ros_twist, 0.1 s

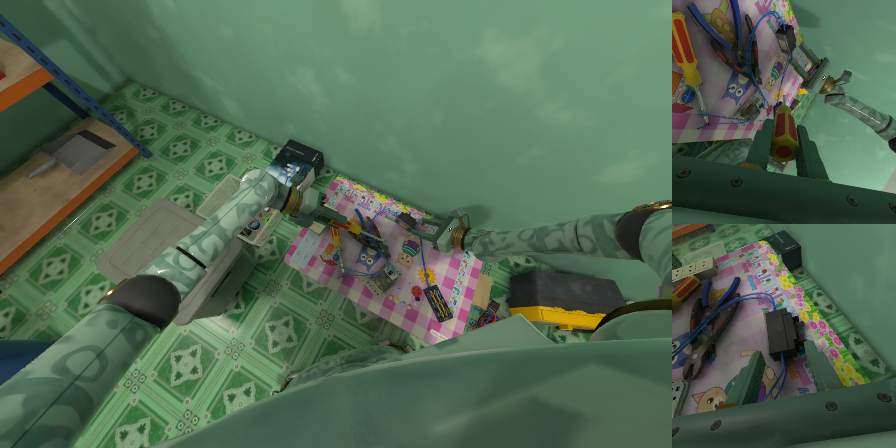R 498 -376 314, 66 40 -63, 52 -86 0, 48. L 528 -93 470, -38 -75 -54, -15 -52 84, 25. Camera 298 -17 1012, 38 -11 -92, -29 -96 0

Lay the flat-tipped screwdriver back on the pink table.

right_twist: {linear: {x: -0.032, y: 0.046, z: 0.158}, angular: {x: -0.04, y: -0.08, z: 0.08}}
right_gripper: {position: 0.051}
left_twist: {linear: {x: 0.000, y: -0.001, z: 0.000}, angular: {x: 0.00, y: 0.00, z: 0.00}}
left_gripper: {position: 0.015}
